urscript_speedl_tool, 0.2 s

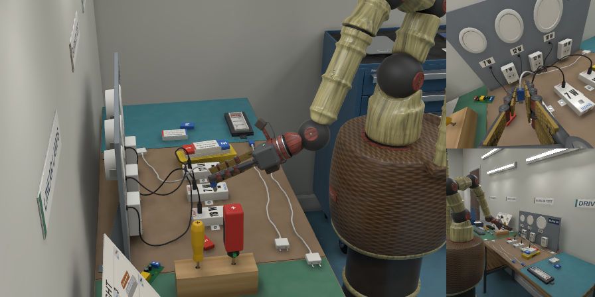R -20 815 1418, -89 45 5, 18 23 96, 16. Base. Camera 982, 0 46 89, 100 0 0

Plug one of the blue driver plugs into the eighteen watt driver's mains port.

speedl(in_tool([-0.072, 0.131, -0.058, 0.61, 0.78, -0.80]), a=5)
rq_move(254)
set_base([0.000, 0.000, 0.00])
